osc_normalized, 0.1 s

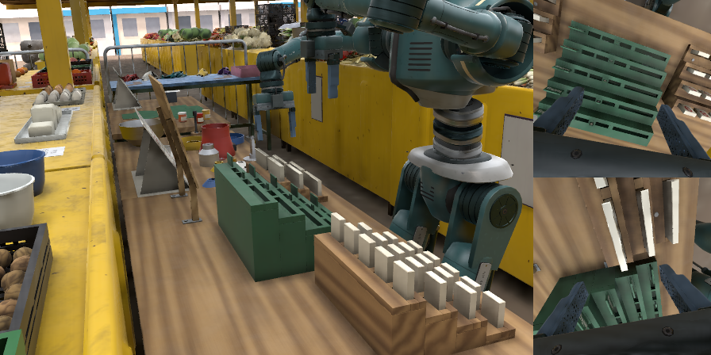R 366 -287 208, 0 18 -98, -100 1 0, 89. L 349 7 365, 0 -1 -100, -9 100 -1, 90. Base. Camera 822 1102 516, -28 -92 -29, -95 30 -5

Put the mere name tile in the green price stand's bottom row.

[0.001, -0.001, -0.026, -0.012, -0.006, -0.004, 0.12, -0.012, 0.120, -0.071, 0.003, 0.005, 0.112, 0.08, 0.000, 0.000, 0.000]
